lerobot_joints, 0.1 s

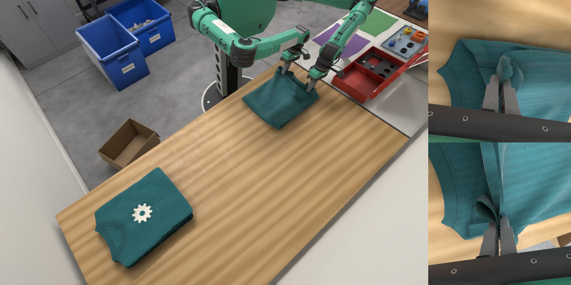R joints 96 -3 -103 104 -87 92 91, 407 85 889, 7 -27 -96, 25 -93 28, 4. L joints 89 42 -95 106 91 -69 -102, 577 128 893, 7 -26 -96, 24 -93 27, 4. Torso joints 580. Base. Camera 1222 -630 1900, -49 16 -86, 41 91 -7
{"right_j1.pos": 96.5, "right_j2.pos": -2.7, "right_j3.pos": -102.8, "right_j4.pos": 104.2, "right_j5.pos": -86.7, "right_j6.pos": 91.7, "right_j7.pos": 90.6, "right_grip.pos": 4, "left_j1.pos": 88.9, "left_j2.pos": 42.2, "left_j3.pos": -95.3, "left_j4.pos": 106.2, "left_j5.pos": 90.6, "left_j6.pos": -68.9, "left_j7.pos": -102.2, "left_grip.pos": 4, "t1.pos": 580.5, "forward.pos": 0.0, "left.pos": 0.0, "turn_left.pos": 0.0}

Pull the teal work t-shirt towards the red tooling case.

{"right_j1.pos": 95.4, "right_j2.pos": -5.1, "right_j3.pos": -103.9, "right_j4.pos": 102.1, "right_j5.pos": -87.5, "right_j6.pos": 91.5, "right_j7.pos": 91.0, "right_grip.pos": 0, "left_j1.pos": 88.1, "left_j2.pos": 44.1, "left_j3.pos": -96.6, "left_j4.pos": 106.9, "left_j5.pos": 90.1, "left_j6.pos": -66.8, "left_j7.pos": -103.5, "left_grip.pos": 0, "t1.pos": 582.8, "forward.pos": 0.0, "left.pos": -0.1, "turn_left.pos": 0.0}
